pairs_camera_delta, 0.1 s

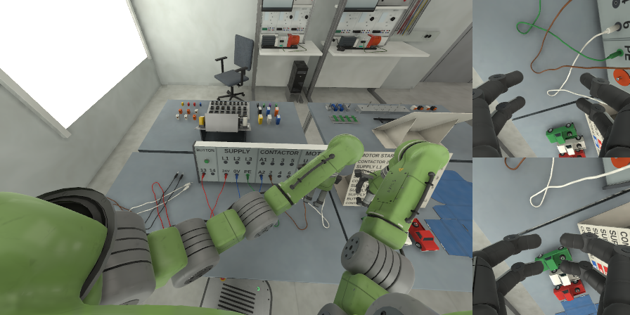R 489 157 612, 1 64 77, 41 -70 58, 20, tips 18 -18 130, 18 18 131, -18 18 131, -18 -17 130. L 301 138 628, 1 64 77, 41 -70 58, 68, tips 18 42 144, 18 -42 144, -18 -42 144, -18 42 144. Base. Head 14 50. Camera 1658, 0 -64 -77

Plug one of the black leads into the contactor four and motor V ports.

R: position x=+0 y=+0 z=-1 rotation rx=+0.0 ry=+0.0 rz=+0.0 grip=+1 thumb thumb_x=+0 thumb_y=+0 thumb_z=+1 index index_x=+0 index_y=+0 index_z=+0 middle middle_x=+0 middle_y=+0 middle_z=+0 ring ring_x=+0 ring_y=+0 ring_z=+0 | L: position x=-1 y=+0 z=-1 grip=-1 thumb thumb_x=+1 thumb_y=-1 thumb_z=+1 index index_x=+0 index_y=+1 index_z=-1 middle middle_x=+0 middle_y=+0 middle_z=+0 ring ring_x=+0 ring_y=-1 ring_z=-1 | base forward=-20 left=+33 turn_left=+0.8
